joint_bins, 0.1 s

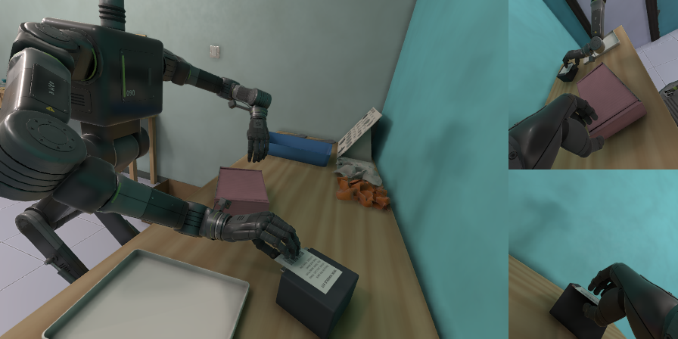R joints 63 46 -106 91 -46 -71 129, 602 -266 80, 84 -10 -53, 53 -6 85, 24, tips 15 28 124, 21 67 126, 4 66 126, -13 67 121, -27 69 109. L joints 68 56 -74 111 91 -57 -26, 419 150 126, 0 0 -100, -27 96 0, 30, tips 15 -24 125, 21 -69 125, 4 -69 125, -12 -70 122, -27 -72 109. Torso joints 300. Base. Camera 581 -699 423, -15 92 -37, 97 21 12

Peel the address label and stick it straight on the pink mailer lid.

128 128 128 128 128 128 128 63 128 128 128 128 128 128 128 128 128 128 128 128 128 128 128 128 128 128 128 128 128 128 80 128 128 128 128 128 128 128 128 128 128 128 128 128 128 128 128 128 128 128
